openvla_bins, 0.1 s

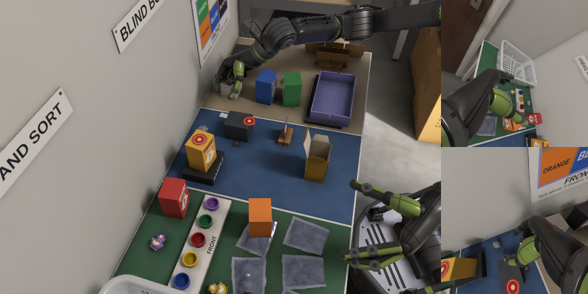R 7 -157 1027, -39 91 17, -59 -38 71, 35, tips 15 10 125, 15 76 126, 6 44 74, -10 40 66, -22 39 60. L 213 117 583, -89 -8 44, 24 -92 33, 96, tips 15 12 123, 21 -106 124, 4 -106 125, -13 -107 122, -28 -104 102. Base. Camera 789, -7 -65 -75

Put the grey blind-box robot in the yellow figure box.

125 131 131 128 128 128 65 128 130 128 128 126 128 128 128 128 128 128 128 128 128 128 128 128 128 128 128 128 255 128 128 128 128 128 128 128 128 128 128 128 128 128 128 128 128 128 128
